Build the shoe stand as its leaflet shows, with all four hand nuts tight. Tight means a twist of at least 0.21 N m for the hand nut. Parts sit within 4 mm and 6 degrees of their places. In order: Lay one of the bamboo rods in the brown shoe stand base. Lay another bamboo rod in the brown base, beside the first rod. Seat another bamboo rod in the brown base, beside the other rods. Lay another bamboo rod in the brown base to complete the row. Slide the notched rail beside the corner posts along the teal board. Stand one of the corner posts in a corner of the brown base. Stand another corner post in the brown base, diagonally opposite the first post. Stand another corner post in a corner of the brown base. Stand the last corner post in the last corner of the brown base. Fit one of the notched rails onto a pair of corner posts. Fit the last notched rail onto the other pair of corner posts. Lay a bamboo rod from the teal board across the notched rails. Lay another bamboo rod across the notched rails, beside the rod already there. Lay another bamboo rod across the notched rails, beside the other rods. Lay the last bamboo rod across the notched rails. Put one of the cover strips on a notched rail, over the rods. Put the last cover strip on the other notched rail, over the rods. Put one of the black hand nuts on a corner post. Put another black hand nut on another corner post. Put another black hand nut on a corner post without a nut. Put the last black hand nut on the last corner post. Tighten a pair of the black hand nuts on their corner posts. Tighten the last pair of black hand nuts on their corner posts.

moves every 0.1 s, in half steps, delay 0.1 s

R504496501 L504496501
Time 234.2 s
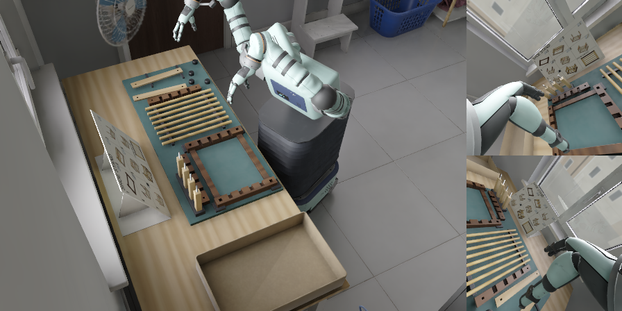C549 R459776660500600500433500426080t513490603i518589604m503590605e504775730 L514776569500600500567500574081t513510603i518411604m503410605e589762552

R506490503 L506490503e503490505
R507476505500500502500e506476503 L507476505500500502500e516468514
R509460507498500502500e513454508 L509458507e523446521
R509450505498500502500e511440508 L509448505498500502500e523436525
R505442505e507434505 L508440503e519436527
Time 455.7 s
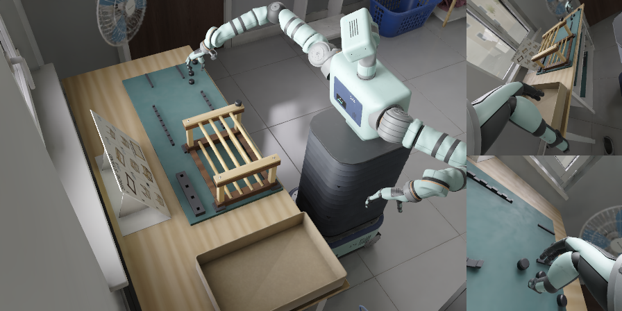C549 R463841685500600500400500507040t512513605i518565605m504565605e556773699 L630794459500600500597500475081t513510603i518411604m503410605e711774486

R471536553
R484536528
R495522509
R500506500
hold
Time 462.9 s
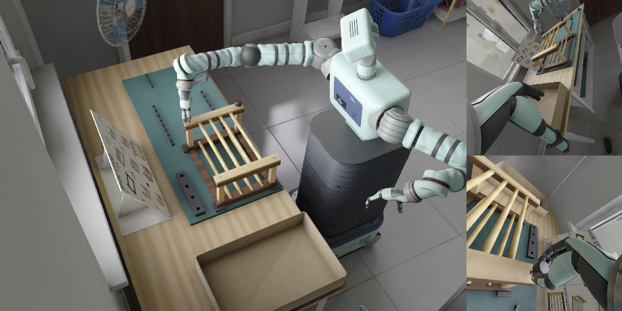C549 R465811573500600500493500400021t513523604i518556605m504557605e526779632 L630794459500600500597500475081t513510603i518411604m503410605e711774486

R501496504
hold
hold
R505504505500500498500
R507508507501500496500
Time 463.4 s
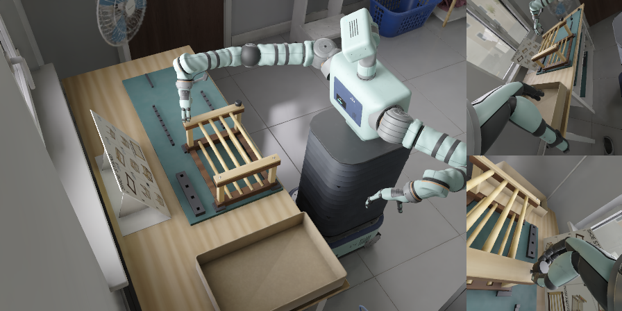C549 R465811573501600500493500400021t513523604i518556605m504557605e526779632 L630794459500600500597500475081t513510603i518411604m503410605e711774486

hold
hold
Rt500511497m500495498
R504498503
hold
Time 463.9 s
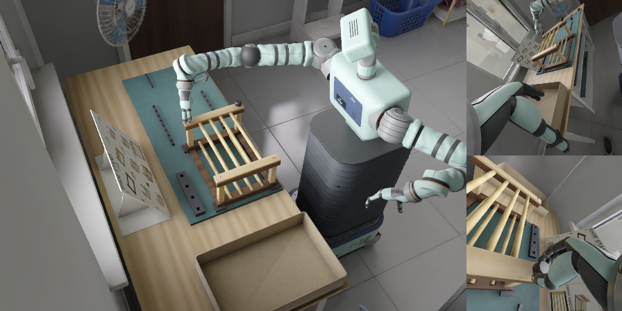C549 R465812574502600501493501400021t512523604i518556605m503557604e526780632 L630794459500600500597500475081t513510603i518411604m503410605e711774486

hold
R502498502498500498500
R502500502
R504502503
R503502505500502500500
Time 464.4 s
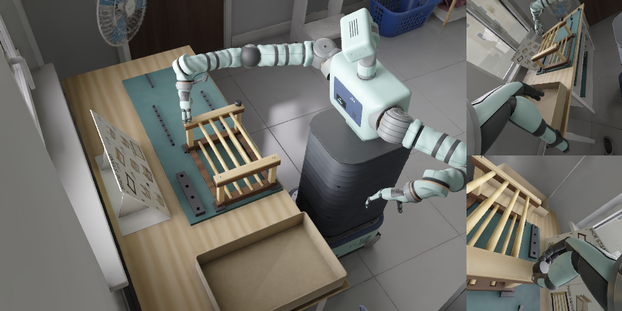C549 R465813574503600500493500400021t512523604i518556605m503557604e526780631 L630794459500600500597500475081t513510603i518411604m503410605e711774486

R501502504500514500500
R502502502502530500500
R504500503502556500500
R506498503502580502500e501488569
R506498503502594502500
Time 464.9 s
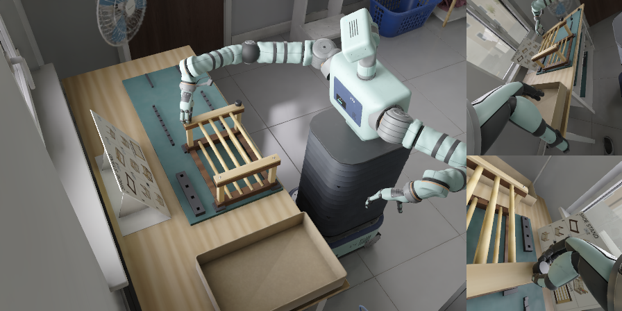C549 R465814574503600501461502408021t511523604i518556605m503557604e526782640 L630794459500600500597500475081t513510603i518411604m503410605e711774486

R504498501502600502500
R502498498502602502500
R500498498502602502500t503512497
R500498498502596502500
R500498500501582504500
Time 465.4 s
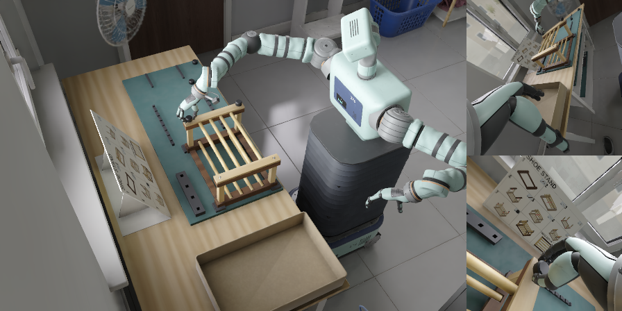C549 R466814573502600500403502477021t511523604i518556605m503557604e526773644 L630794459500600500597500475081t513510603i518411604m503410605e711774486

R502496502501550504500
hold
R501498504500504500500
hold
hold
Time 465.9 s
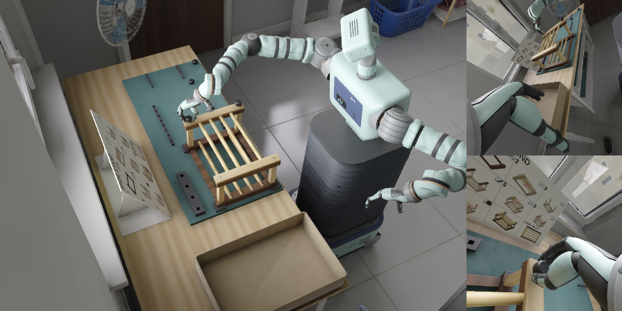C549 R466814573500600500400500507021t512523604i518556605m503557604e526771637 L631794459500600500597500475081t513510603i518411604m503410605e711774486

R502496502t501509498i499495499m500497499
Rt500503500i500498500m500499500
R502494502t500499500i500501500m500501500
R501492506t500499500i500501500m500501500
R501482522500498500500t500498500i500502500m500502500
R500474544500494500500t500498500i500502500m500502500
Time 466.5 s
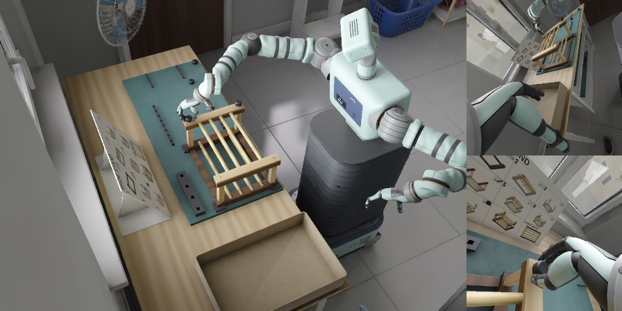C549 R466813573500600500400500507025t512521604i518558605m503558604e526771637 L630794459500600500597500475081t513510603i518411604m503410605e711774486

R498490574500490500500t500494500i500505500m500506500
R495514596500486498500t501493500i500507500
R494526604500486498500m500504501
R494532604500486500500m500502501e522508588
R494532602500486500500
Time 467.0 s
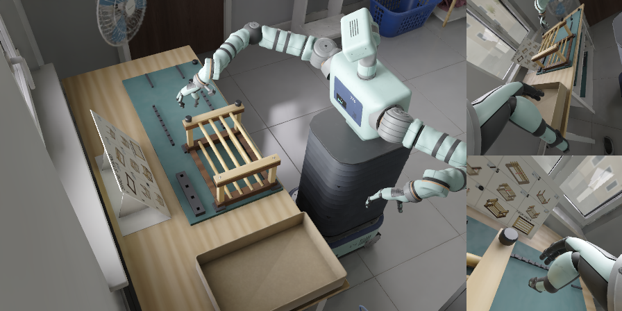C549 R464815596500600500400500496038t512514604i518565605m503564605e529771657 L630794459500600500597500475081t513510603i518411604m503410605e711774486

R496532602500486498500m500501500
R496532602498486498500
R496532602498486500500
R494532604500486500500
R494532602500486500500
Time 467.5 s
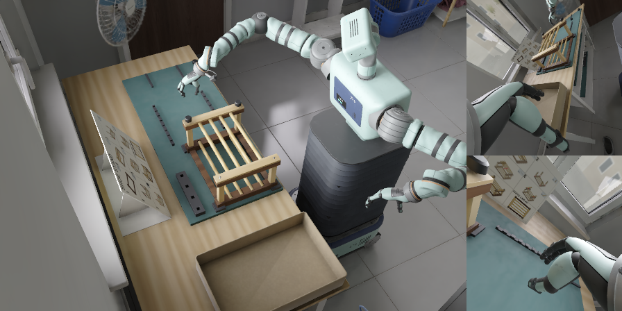C549 R463825624500600500402500482040t513513604i518566605m503566605e538773678 L630794459500600500597500475081t513510603i518411604m503410605e711774486

R496532602500486500500
R496532602500486500500
R494532602500486500500
R496532602500486500500
R496532600500486500500
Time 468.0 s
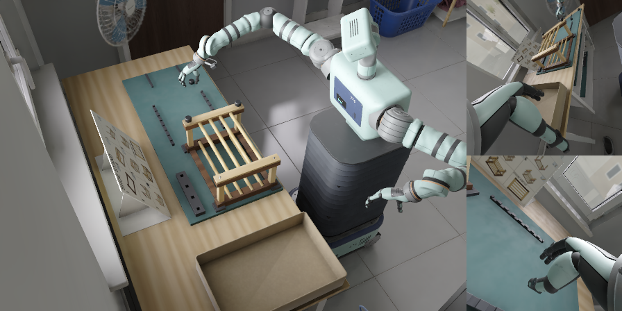C549 R461835652500600499405500469040t513513604i518566605m503566605e547774690 L630794459500600500597500475081t513510603i518411604m503410605e711774486

R495532600502486500500
R495534598502486500500
R496534590500486502500
R500538563
R502540531502496500500
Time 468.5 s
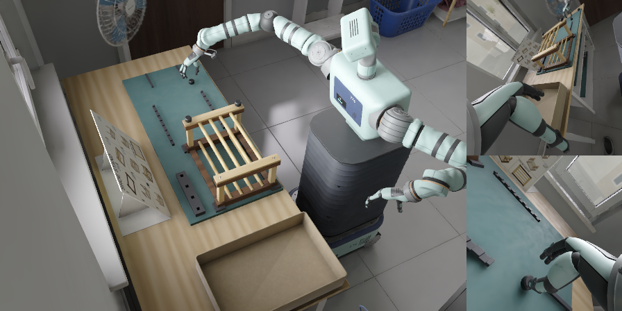C549 R459845677500600499409500458040t513513604i518566605m503566605e549780693 L630794459500600500597500475081t513510603i518411604m503410605e711774486

R502524512e491514493
R502506502e497502495
Re496498497
hold
hold
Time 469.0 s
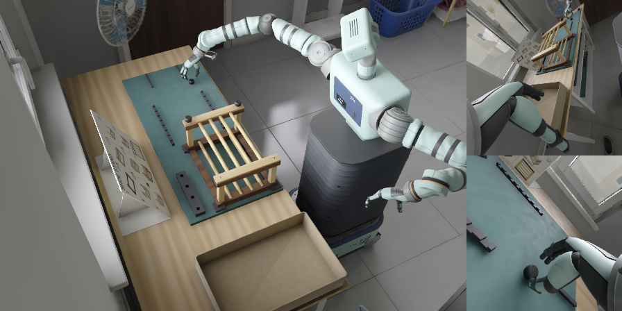C549 R459850680500600500410500457040t513513604i518566605m503566605e548784693 L630794459500600500597500475081t513510603i518411604m503410605e711774486

hold
hold
hold
R502496498
R501494496
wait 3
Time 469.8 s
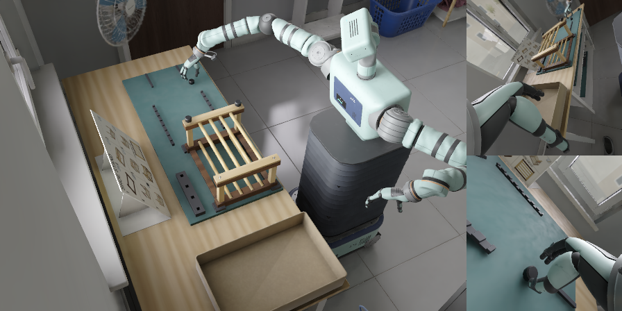C549 R459849679500600500410500457040t513513604i518566605m503566605e548783693 L630794459500600500597500475081t513510603i518411604m503410605e711774486

R502514500
R502530500
R502532500
R502528502
R502516500
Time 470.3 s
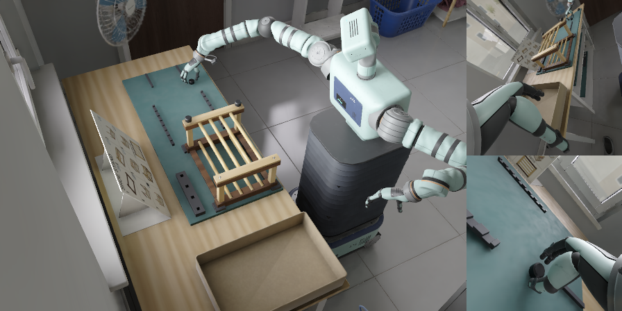C549 R459855679500600500410500457040t513513604i518566605m503566605e547787692 L630794459500600500597500475081t513510603i518411604m503410605e711774486

hold
hold
hold
Rt500505500i500495500m500495500
hold
Rt500505500i500495500m500495500
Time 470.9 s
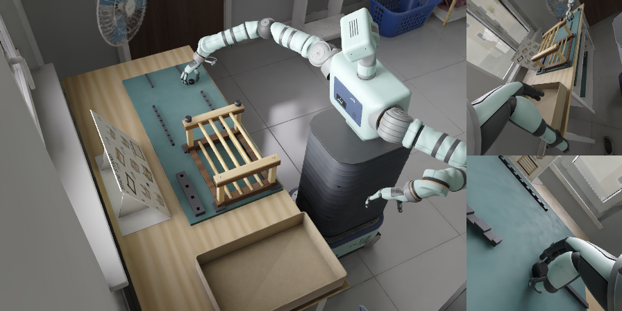C549 R459857679500600500410500457036t513515604i518564605m503563605e547788691 L630794459500600500597500475081t513510603i518411604m503410605e711774486

Rt500504500i500495500m500495500
Rt500504500i500495500m500495500
Rt500504500i500495500m500495500
Rt500504500i500495500m500495500
Rt500499500i500495500m500495500
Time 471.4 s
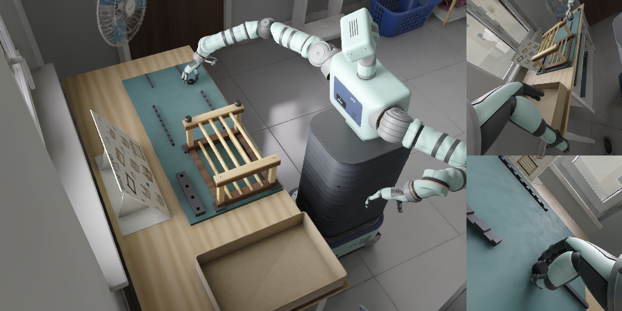C549 R459857679500600500410500457023t513520605i518556605m503556605e547788691 L630794459500600500597500475081t513510603i518411604m503410605e711774486

Rt500503499i500498499m500499499
Rt501510498i499496499m500499499
Rt501516496i499494498m500498499
Ri499493498m500497499
R505484497498498500500t501514496i500490497m500494498
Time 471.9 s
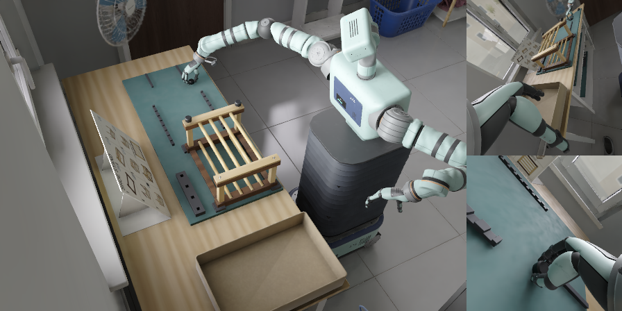C549 R459857679500600500410500457021t513522604i518555605m503556605e547788691 L630794459500600500597500475081t513510603i518411604m503410605e711774486

R510460489498494500500t501513497
R520446468500484500500m501494498
R536444440500470500500
R549444422500460500500
R552446414500458500500
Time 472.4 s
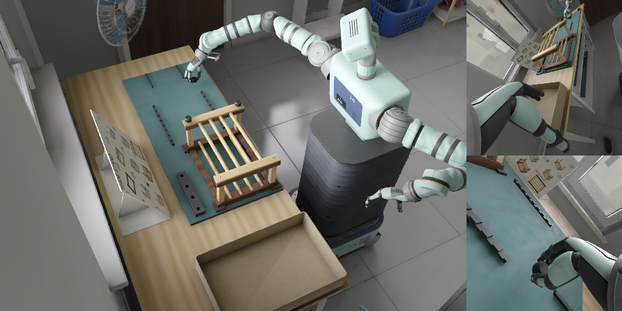C549 R464846670500600500418500442020t513522604i518554605m504555605e550781694 L630794459500600500597500475081t513510603i518411604m503410605e711774486

R552448412498458500500
R552448412498456500500
R552446414498456498500e499480496
R552446414498456498500e497482494
R552446412498456498500
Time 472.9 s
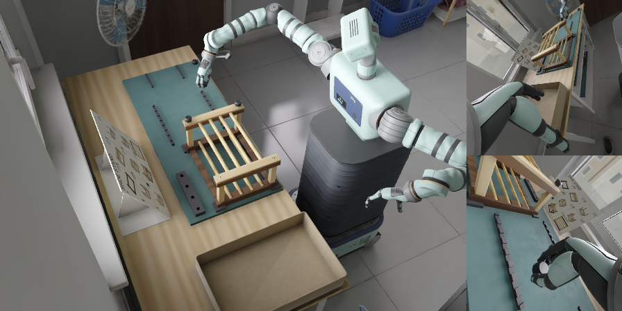C549 R478833646500600500447500415020t513522604i518554605m504555605e553773696 L630794459500600500597500475081t513510603i518411604m503410605e711774486

R552448412498456498500
R550448412498456500500
R552448412498456500500
R552448414498456498500
R552448414500456498500
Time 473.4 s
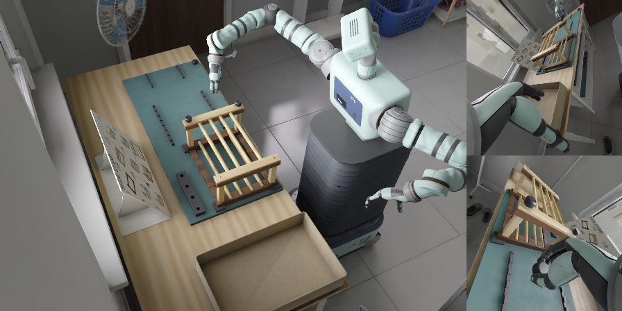C549 R492819623499600500485500401020t513522604i518554605m504555605e550772693 L630794459500600500597500475081t513510603i518411604m503410605e711774486

R552446412500458500500
R552448414498458500500e460500452
R552452412498456498500
R554460412500456498500
R556472411500454500500
